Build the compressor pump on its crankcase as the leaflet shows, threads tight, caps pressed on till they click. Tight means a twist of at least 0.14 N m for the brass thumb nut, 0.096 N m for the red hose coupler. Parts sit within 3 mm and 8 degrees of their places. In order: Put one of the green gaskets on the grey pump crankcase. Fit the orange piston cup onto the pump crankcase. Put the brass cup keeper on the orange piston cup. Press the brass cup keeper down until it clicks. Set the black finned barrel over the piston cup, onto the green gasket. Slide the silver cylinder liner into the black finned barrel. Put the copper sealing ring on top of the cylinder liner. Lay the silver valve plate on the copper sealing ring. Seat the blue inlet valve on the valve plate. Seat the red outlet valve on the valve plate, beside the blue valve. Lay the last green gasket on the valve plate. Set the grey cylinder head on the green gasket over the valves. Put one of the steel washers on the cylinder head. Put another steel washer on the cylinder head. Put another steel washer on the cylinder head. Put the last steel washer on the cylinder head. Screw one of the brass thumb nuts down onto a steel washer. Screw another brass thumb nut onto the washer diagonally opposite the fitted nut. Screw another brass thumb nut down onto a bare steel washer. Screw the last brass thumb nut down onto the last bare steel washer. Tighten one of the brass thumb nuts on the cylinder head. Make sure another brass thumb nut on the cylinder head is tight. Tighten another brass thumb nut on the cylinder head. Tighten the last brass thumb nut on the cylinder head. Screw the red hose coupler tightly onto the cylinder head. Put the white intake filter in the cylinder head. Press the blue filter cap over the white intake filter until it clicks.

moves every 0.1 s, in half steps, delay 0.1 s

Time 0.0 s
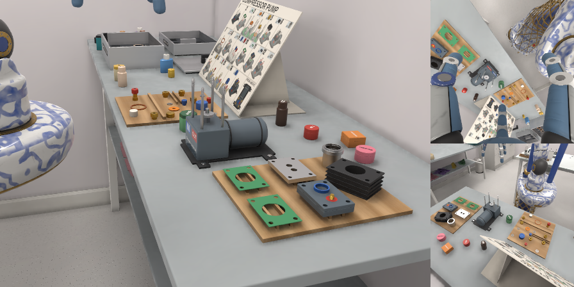C524 R467517441500600500431500573142t500418647i571541647m429541647e386463440

hold
R506502500500504500500t500506500i495497500m505497500
R516506500502512500500t500512500i490494500m510494500
R526512500504522502500i490494500m510494500
R534516498506528502500t500509499i491495499m509495499
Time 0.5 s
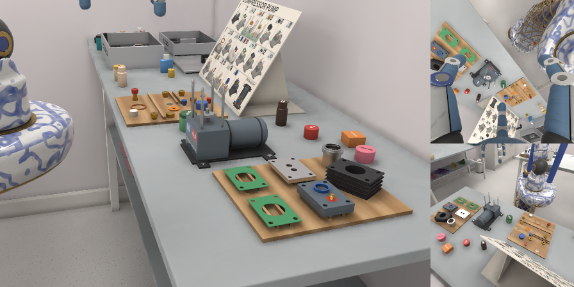C524 R469518441499600500435499576136t500424647i566538647m434538647e388462441

R542518498506534502500t500506500i491495500m509495500
R550520496506540504500t500506500i490495500m510495500
R556522496506544506500t500506500i490494500m510494500
R558526496506546506500t500507500i490494500m510494500
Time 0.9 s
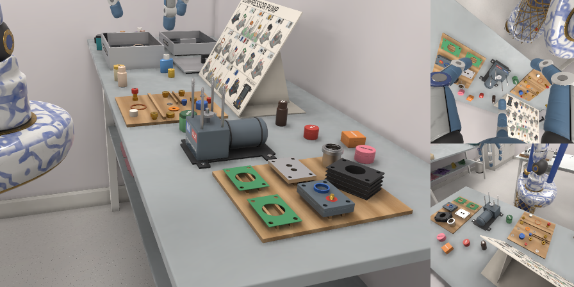C524 R477522440497600505457494590112t500434647i554531647m446531647e398462444

R558528498506548506500t500507500i490494500m510494500
R558528498506548506500t500508500i490494500m510494500
R558526498506546508500t500508500i496498500m504498500
R558526498506546508500t500509500i496498500m504498500
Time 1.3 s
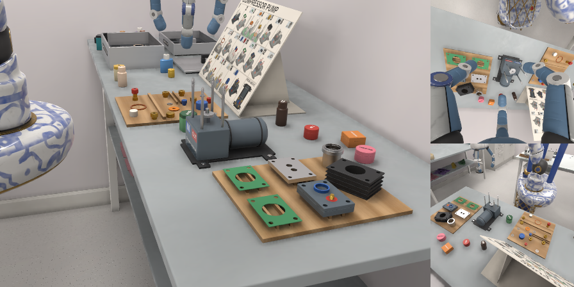C524 R490528440494599512492488599088t500443647i543525647m457525647e412469434

R556528498506546510500t500509500i497499500m503499500
R556528496506548510500t500504500i499499500m501499500
R554530496504548510500t500509499i485491497m515491497
R552534498504550512500t500502500i499499500m501499500
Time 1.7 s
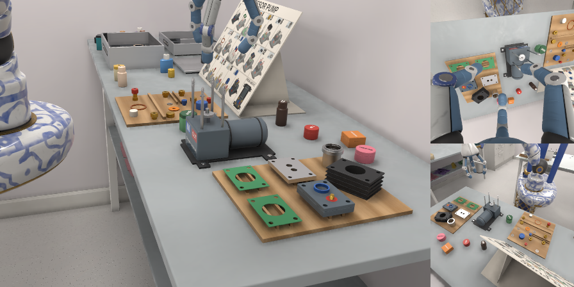C524 R505535440492598520534484593076t500453647i539523647m461523647e427477429

R546540498504546512500t500510499i489494498m511494498
R540548498504536510500t500499500i506504501m494504501e542544486
R530554498502522506500t500499500e530544478
R520558500i507504501m493504501e518534480
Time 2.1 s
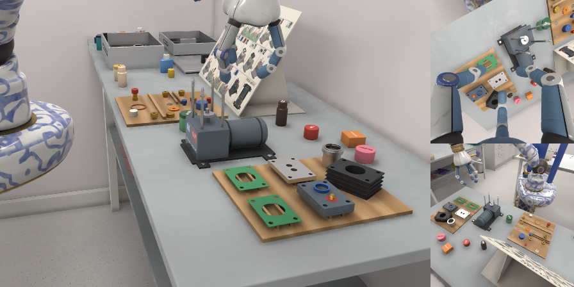C524 R514545440490596525562486577062t500459646i533519646m467519646e439487427

R512560500500502500500e506522484
R506560500
R502558500
R500556500
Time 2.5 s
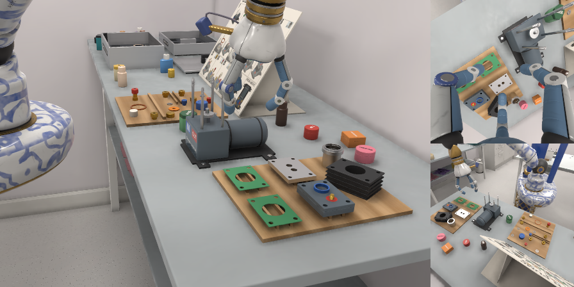C524 R517558440489596526563486576071t500456646i538522647m462522647e442494424

R498548500
R498540500
R500532500
R500524500
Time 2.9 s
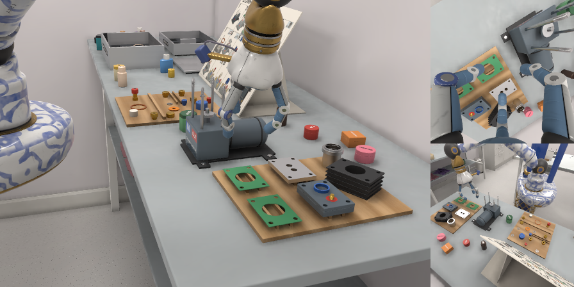C524 R517568440490596526563486576072t500456646i538522647m462522647e442497421

R500514500
hold
R500500500
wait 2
R498510502
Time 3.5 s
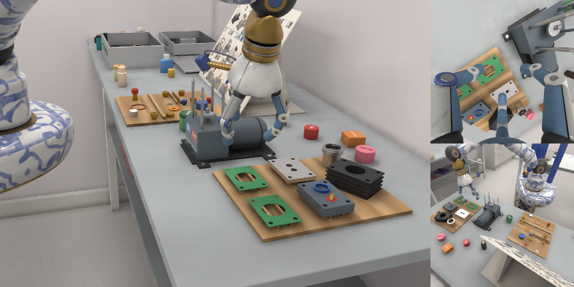C524 R517571440490596526563486576072t500456646i538522647m462522647e443498420

R496524506
R496536506
R498542504e504508498
R498546502e506514494
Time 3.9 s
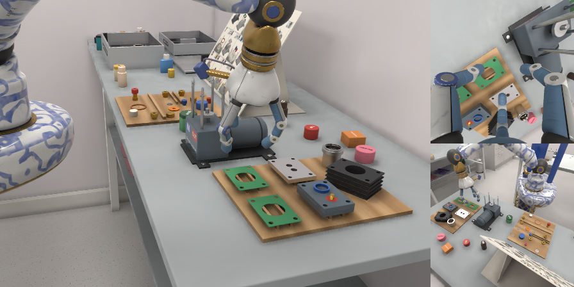C524 R516575440490596526563486576072t500456646i538522647m462522647e443499419

R500546502e504526484
R500542500e504528482
R500536500
R500522500
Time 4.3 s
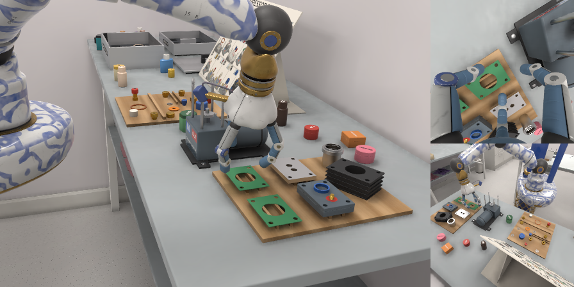C524 R516586441490596526563486576072t500456646i538522647m462522647e444504417

R500508500
hold
hold
Rt500503500i497498500m503498500
Rt500509500i492495500m508495500
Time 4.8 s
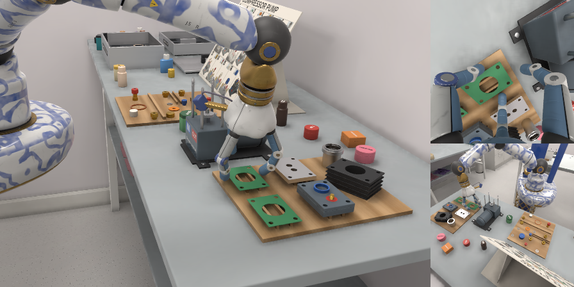C524 R516589441490596526563486576072t500456646i538522647m462522647e445505416

Rt500512500i490494500m510494500
Rt500512500i490494500m510494500
Rt500503500i496498499m504497499
Rt500505499i493496498m508494498
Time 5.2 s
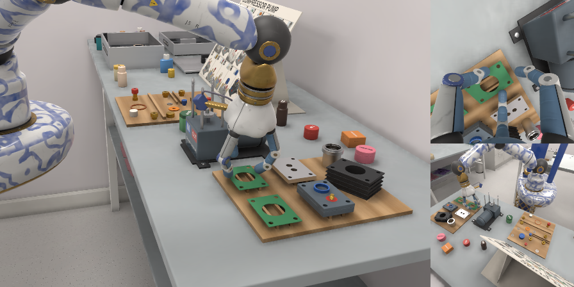C524 R516589441490596526563486576051t500467647i528516647m471518647e445505416

Rt500506498i493496497m509493497
hold
hold
R500498500i499499500
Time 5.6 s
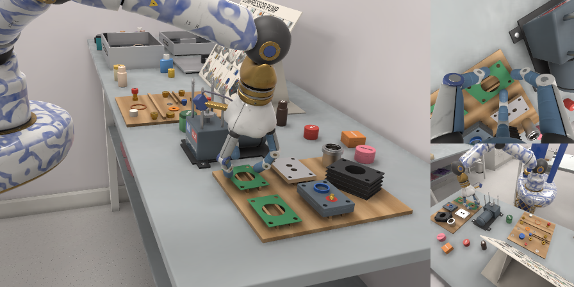C524 R516589441490596526563486576045t500467646i521512644m473519647e445505416

R500478500
R496454500498502500500
R478434492494512502500
R458422484492522502500
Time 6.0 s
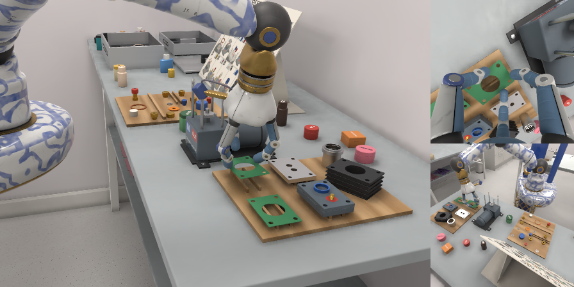C524 R515582440490596525565487575044t500467647i521512644m474519647e443503417

R440420478488530502500
R428424473484534504500
R424426471484536504500e418414535
R422426469486538502500
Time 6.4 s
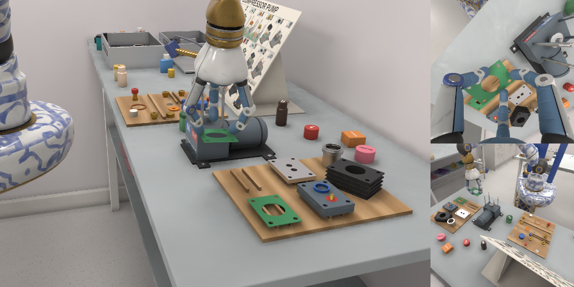C524 R502565435494598516581495559044t500467647i521512644m474519647e428486419

R422426469486540500500
R424426469486538500500
R428430473486536500500
R434436475488534500500
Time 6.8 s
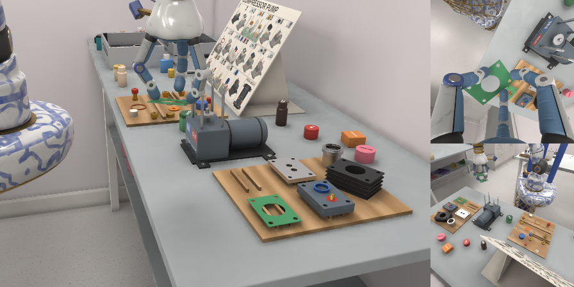C524 R485549428499600506594499533044t500467647i521512644m474519647e409469431

R448450480492526500500
R464466486494518500500
R482482492
hold
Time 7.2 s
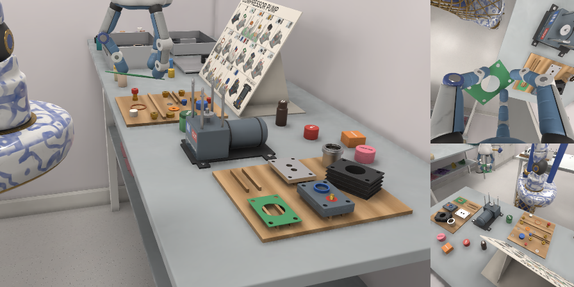C524 R475540424501600500599499516044t500467647i521512644m474519647e399461447

hold
hold
R496498522500494500500e500494530
R490498546500486500500
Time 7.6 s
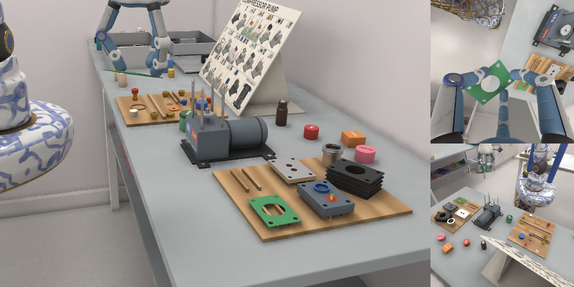C524 R474539424500600500599500516044t500467647i521512644m474519647e398461447

R483496572500478500500
R479496590500472500500
R479498600500470500500
R479498606500468500500e485508620
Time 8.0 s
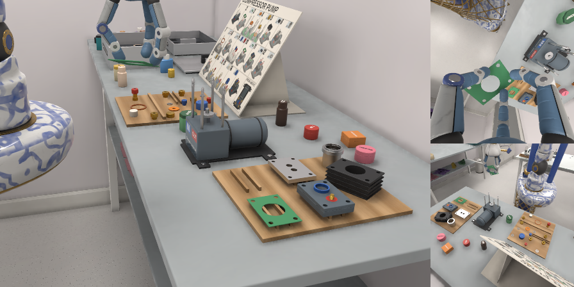C524 R470539441500600500594500534044t500467647i521512644m474519647e397458467

R485498606500464502500e477512586
R497500598502462502500e480508546
R523506568508470502500
R546512536514478504500
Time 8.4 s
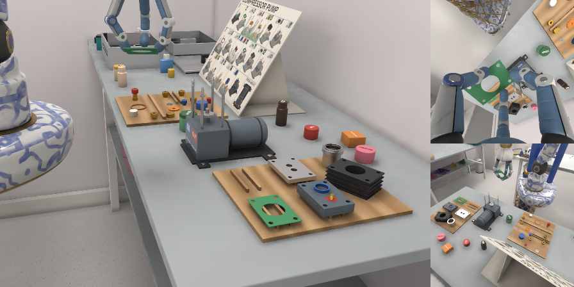C524 R468539461500600499584501555044t500467647i521512644m474519647e393460487

R556510518518482504500e544494298
R572508507520484502500e572528269
R594518497522486504500e609562313
R604526493520486504500
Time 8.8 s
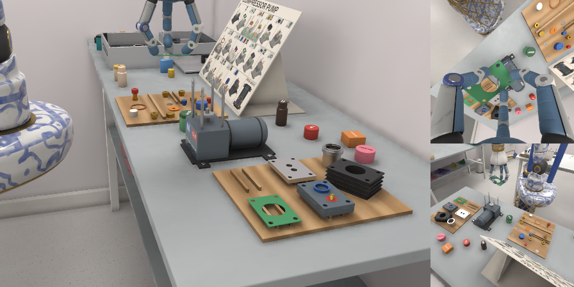C524 R482541467495599512574495568044t500467647i521512644m474519647e404461450

R598526491518486502500
R576518491516490500500
R556512490512494498500
R532506494506496498500
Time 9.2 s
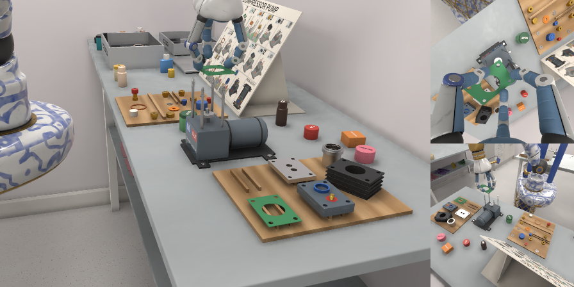C524 R502546466490596525568488573044t500467646i521512644m474519647e427477431

R510502498
hold
hold
R492504510500502500500
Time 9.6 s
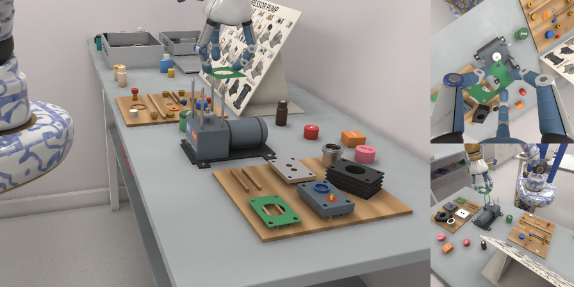C524 R504547465491596526566486574044t500467646i521512644m474519647e431480430

R482510522502504500500
R476514532504504502500
R474516534504504504500
R478514530502504502500
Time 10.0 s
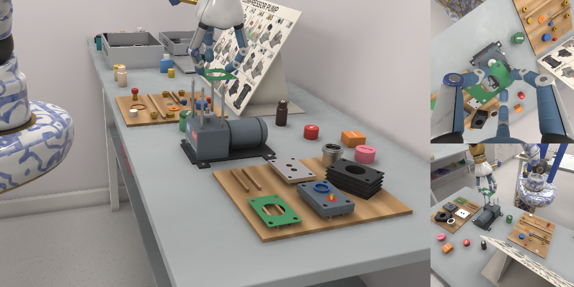C524 R500549471490596528569486571044t500467646i521512644m474519647e429479430

R482510522502504502500
R490504510
R498500502
hold
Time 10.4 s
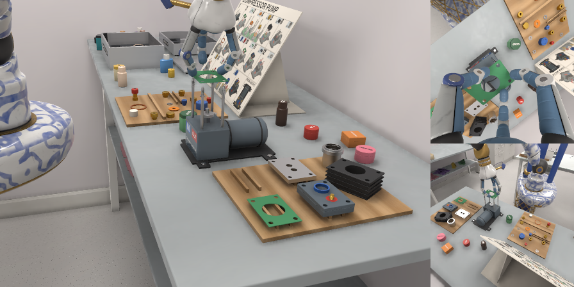C524 R497551474490595529570486570044t500467647i521512644m474519647e427477430

hold
R500502500
R502506500
R500510500
R500510500502500500500
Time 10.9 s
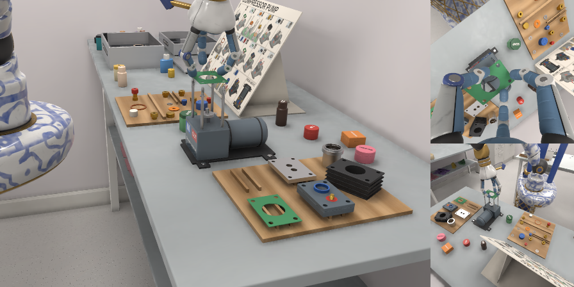C524 R497552474490595529570486570044t500467647i521512644m474519647e427477430

R500508500
R500506500
R500504500
R500504500
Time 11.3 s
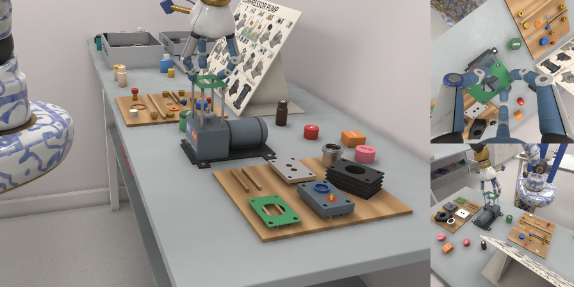C524 R497554474490595530570485570044t500467647i521512644m474519647e428478429

R500506500
R500506500
R500506500
hold
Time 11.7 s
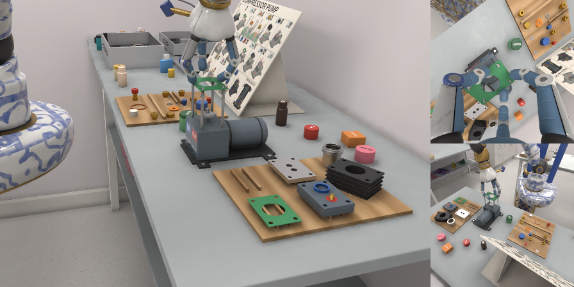C524 R497555474490595530570485570044t500467647i521512644m474519647e428478429

hold
hold
R500520500e506500502
R500542500
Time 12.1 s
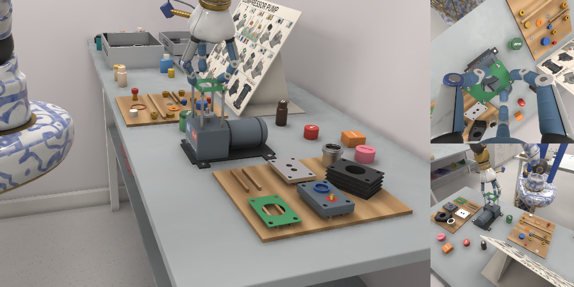C524 R497556474490595530570485570044t500467647i521512644m474519647e428479429

R500552500
R500552500
R500552500
R500548500
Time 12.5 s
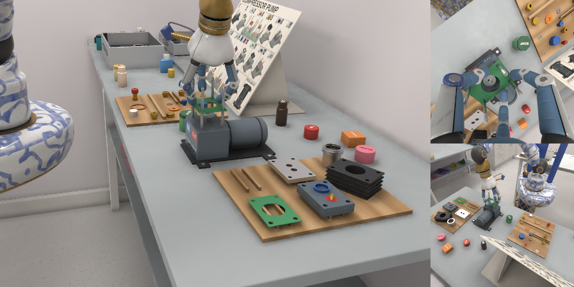C524 R497568474489595530570486570044t500467647i521512644m474519647e431481427

R498536500
R500524500
R500512500
hold
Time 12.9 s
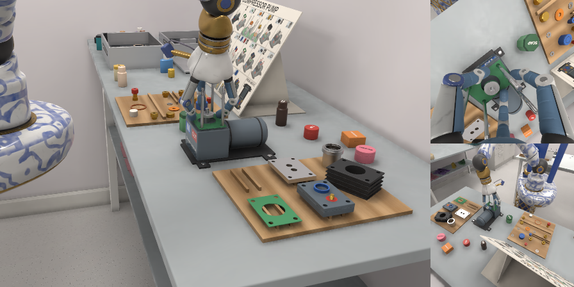C524 R497575474489595530570485570044t500467647i521512644m474519647e434484426

hold
Rt500505499i501501501m504494498
Rt500500499i507504501m499497499
Rt500494500i512507502m493500500
Rt500492500i513508502m491501500
Rt500492500m490502500
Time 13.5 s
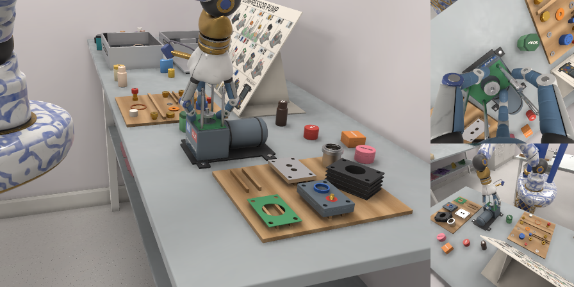C524 R497575474490595530570485570047t500467646i524514645m473519646e434485426

R500500500t500493501m491502501
Rt500497501m492502501
Rt500500501m492502501
Rt500502500
